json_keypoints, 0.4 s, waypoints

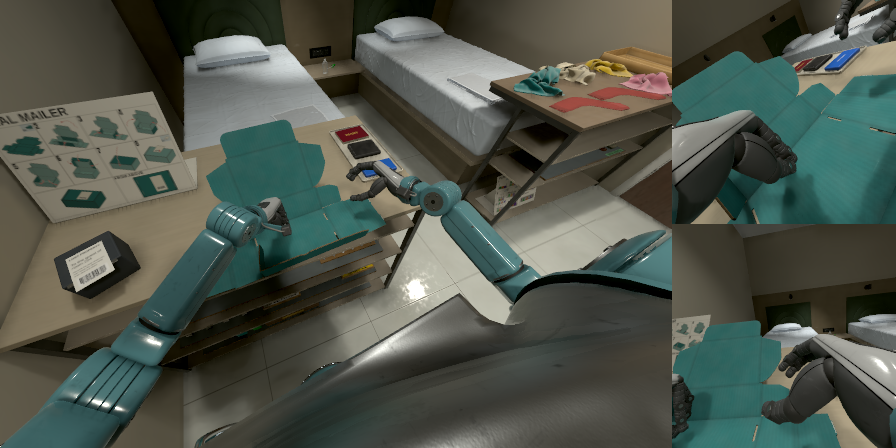R 505 -276 138, 44 68 -58, 90 -35 27, 50, tips 15 14 124, 21 79 125, 4 79 125. L 530 -74 53, 1 -23 -97, -92 38 -10, 0, tips 14 -39 124, 22 -48 125, 4 -49 125. Base. Head -27 53. Camera 131 -33 563, 53 -27 -80, -45 -89 0
{"right": {"points": [452.3, -357.6, 207.6, 473.8, -263.4, 128.4, 536.5, -288.0, 147.0], "thumb": [15.2, 14.3, 124.2], "index": [21.4, 78.9, 124.8], "middle": [4.2, 79.4, 124.9]}, "left": {"points": [528.9, -46.6, 170.0, 521.2, -70.5, 52.2, 539.5, -78.2, 54.2], "thumb": [13.6, -39.4, 123.9], "index": [21.6, -48.2, 124.9], "middle": [3.8, -49.4, 124.6]}, "base": [0.0, 0.0, 0.000], "head": [-0.470, 0.930]}

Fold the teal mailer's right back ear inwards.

{"right": {"points": [452.3, -357.6, 207.6, 473.4, -263.2, 128.3, 536.9, -288.1, 147.1], "thumb": [15.5, 14.1, 124.2], "index": [21.4, 79.0, 124.8], "middle": [4.2, 79.5, 124.8]}, "left": {"points": [531.0, -51.7, 135.1, 523.4, -75.7, 17.3, 541.8, -83.3, 19.4], "thumb": [13.9, -43.4, 122.8], "index": [21.5, -49.7, 125.1]}, "base": [0.0, -0.1, 0.000]}
